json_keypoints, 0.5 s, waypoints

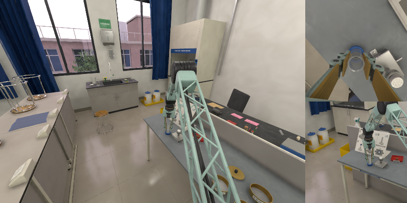R 831 -444 67, 0 0 -100, -70 -72 0, 39. Camera 61 166 829, 80 -44 -41, -48 -88 0
{"arm": {"points": [830.9, -444.3, 187.0, 851.1, -423.2, 67.0, 810.2, -465.3, 67.1]}}

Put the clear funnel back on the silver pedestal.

{"arm": {"points": [821.0, -449.6, 246.1, 836.4, -433.8, 126.1, 804.9, -465.4, 126.2]}}
